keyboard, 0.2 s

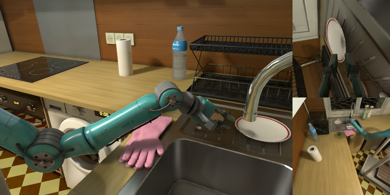R 254 376 616, 86 50 14, -49 87 -8, 16. Camera 437, -2 41 91, 100 4 0

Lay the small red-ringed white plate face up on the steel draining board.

> a5 r7 s1
